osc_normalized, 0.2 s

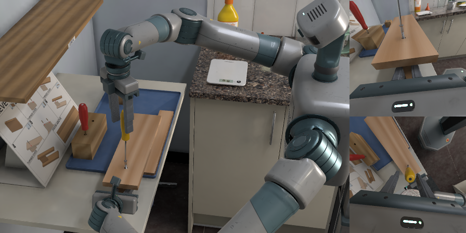R 611 101 282, 0 -1 -100, -77 64 -1, 60. L 610 103 31, 4 -91 -41, -100 -4 0, 18. Base. Camera 201 1258 1136, 17 -81 -56, -98 -21 0

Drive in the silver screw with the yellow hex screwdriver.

[-0.001, -0.001, -0.002, -0.002, 0.004, -0.003, 0.69, 0.000, 0.000, 0.000, 0.000, 0.000, 0.000, 1.00, 0.000, 0.000, 0.000]
